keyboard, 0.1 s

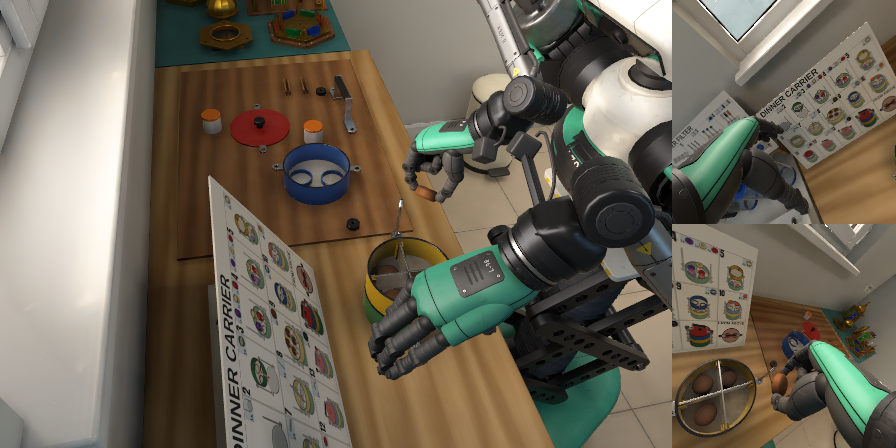R 157 584 605, -4 100 -4, -83 -1 56, 18, tips 14 25 124, 15 70 125, 6 45 65, -11 42 57, -22 41 52. L 113 486 289, 0 100 0, 98 0 18, 96, tips 15 12 123, 21 -106 124, 4 -106 125, -13 -107 122, -28 -104 102. Base. Camera 802, 2 74 67, 100 -2 0

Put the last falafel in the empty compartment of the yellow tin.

R> d2 f19 s6 x15
